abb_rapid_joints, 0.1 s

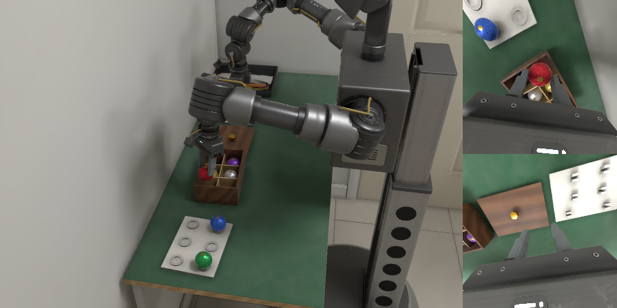R joints 112 36 -119 112 -69 10 -18, 496 -270 153, 0 0 -100, 2 -100 0, 45. L joints 107 12 -116 102 -70 6 48, 521 128 130, 9 10 -99, 76 -65 0, 45. Torso joints 704. Base. Camera 140 1292 1120, 19 -77 -61, -98 -22 -4
T_ROB_R: MoveAbsJ [111.5,35.9,-118.9,111.6,-69.0,10.1,-17.7], vmax, fine, tool0;
T_ROB_R: g_MoveTo 45.0;
T_ROB_L: MoveAbsJ [106.5,11.5,-116.0,102.0,-70.5,6.2,47.7], vmax, fine, tool0;
T_ROB_L: g_MoveTo 44.9;
Set_torso [704.3];
Set_base [0.0,0.0,0.0];

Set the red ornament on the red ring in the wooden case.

T_ROB_R: MoveAbsJ [111.7,35.8,-118.8,111.6,-69.1,10.3,-17.6], vmax, fine, tool0;
T_ROB_L: MoveAbsJ [103.9,9.7,-118.0,99.7,-68.2,4.0,47.6], vmax, fine, tool0;
T_ROB_L: g_MoveTo 42.8;
Set_torso [703.4];
